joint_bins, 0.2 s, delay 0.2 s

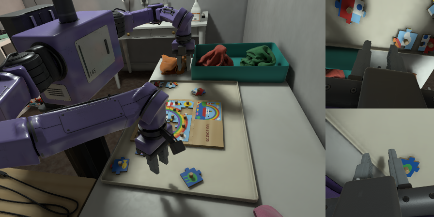R joints 96 70 77 121 -62 -99 -77, 436 -269 71, 0 0 -100, 37 93 0, 30. L joints 81 73 102 130 -51 -116 8, 392 253 120, -1 0 -100, -100 -4 1, 30. Torso joints 663. Base. Camera 602 -612 534, -30 75 -58, 95 30 -10

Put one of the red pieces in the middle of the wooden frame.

128 127 128 126 128 128 127 81 128 127 128 127 128 128 128 80 128 88 128 129
